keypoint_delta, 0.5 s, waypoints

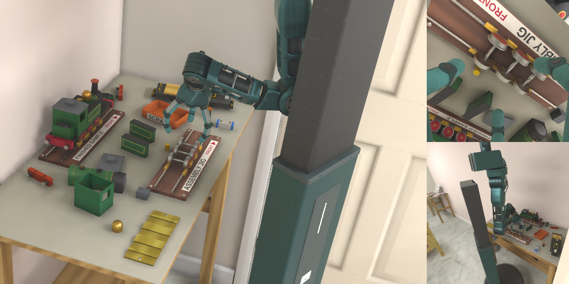R 37 906 1530, -8 99 6, -17 5 -98, 92, tips 0 -54 152, 50 29 153, -45 26 152. Base. Camera 1013, 7 52 85, 99 -12 0

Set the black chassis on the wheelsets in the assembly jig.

R494477643593486519437508535t500485500i510506500m485508500 B500500500
